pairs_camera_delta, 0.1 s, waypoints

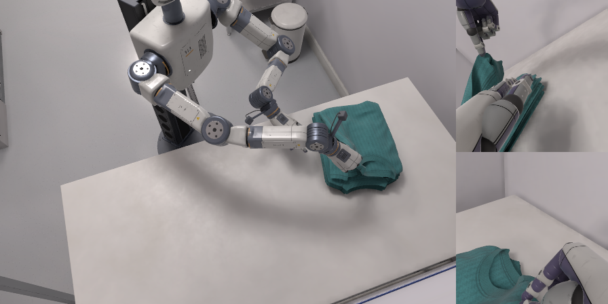R 436 18 1262, 38 7 92, 73 59 -34, 0, tips 16 37 126, 17 50 125, 6 45 63, -10 43 56, -22 41 51. L 243 -35 1442, 29 64 71, -68 -38 62, 30, tips 55 -104 74, 27 -143 97, 5 -154 102, -18 -145 97, -40 -123 85. Base. Camera 1333, -4 -46 -89

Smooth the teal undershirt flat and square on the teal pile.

R: position x=+1 y=+0 z=+0 rotation rx=-0.2 ry=-0.1 rz=-0.2 grip=+1 thumb thumb_x=+2 thumb_y=+22 thumb_z=-8 index index_x=+4 index_y=-20 index_z=-9 middle middle_x=+0 middle_y=+0 middle_z=+0 ring ring_x=+0 ring_y=+0 ring_z=+0 little little_x=+1 little_y=-1 little_z=+1 | L: position x=+15 y=+2 z=+4 rotation rx=-0.3 ry=-0.4 rz=-1.7 grip=-1 thumb thumb_x=+0 thumb_y=+0 thumb_z=+0 index index_x=+0 index_y=+1 index_z=+1 middle middle_x=+0 middle_y=+0 middle_z=+0 ring ring_x=+0 ring_y=+0 ring_z=+0 little little_x=+0 little_y=+0 little_z=+0 | base forward=+0 left=+0 turn_left=+0.0
